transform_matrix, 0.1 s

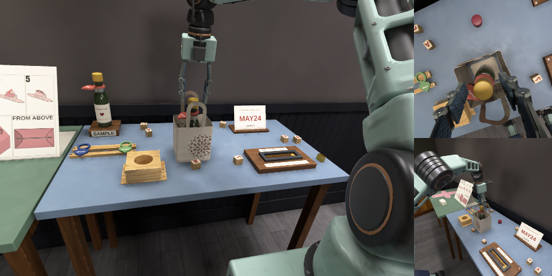R 600 136 217, 13 1 -99, -9 -100 -2, 60. Camera -71 257 424, 86 -22 -46, -21 -97 8
matrix: 0.987 -0.089 0.132 0.600 -0.091 -0.996 0.009 0.136 0.131 -0.021 -0.991 0.217; gripper: 0.060

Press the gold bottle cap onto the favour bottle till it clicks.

matrix: 0.987 -0.088 0.131 0.591 -0.090 -0.996 0.008 0.137 0.130 -0.020 -0.991 0.248; gripper: 0.070
